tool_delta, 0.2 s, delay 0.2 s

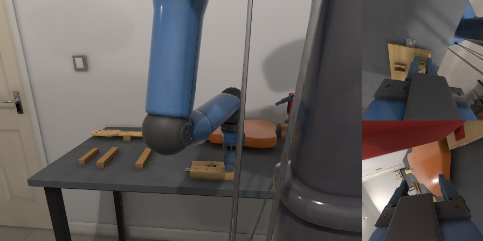R 461 238 945, -78 50 37, 45 87 -22, 81. L 155 342 651, 0 100 -1, -10 -1 -99, 21. Base. Camera 391, -1 27 96, 100 2 0

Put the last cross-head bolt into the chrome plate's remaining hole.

R500500500 L500500499500500501479 B500500500
